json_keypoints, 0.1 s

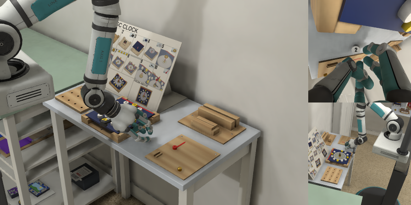R 481 -97 40, 65 -24 -72, 68 -25 69, 25, tips 0 28 100, 23 -7 147, 10 13 146, -10 14 146, -24 -8 147. Base. Camera -260 -1207 923, 50 71 -49, 81 -58 -1
{"arm": {"points": [402.7, -68.2, 126.8, 465.6, -91.6, 24.8, 495.9, -102.8, 55.9], "thumb": [0.0, 27.9, 100.3], "index": [23.5, -7.4, 146.8], "middle": [10.0, 13.1, 146.5], "ring": [-9.9, 13.6, 146.2], "little": [-23.8, -7.6, 146.8]}, "base": [0.0, 0.0, 0.000]}

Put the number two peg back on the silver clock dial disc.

{"arm": {"points": [404.9, -69.3, 118.0, 467.7, -92.8, 16.1, 497.9, -103.9, 47.0], "thumb": [0.0, 27.8, 100.4], "index": [23.3, -7.3, 146.8], "middle": [10.0, 13.7, 146.6], "ring": [-10.0, 14.2, 146.3], "little": [-23.6, -8.2, 147.0]}, "base": [0.0, -0.1, 0.000]}
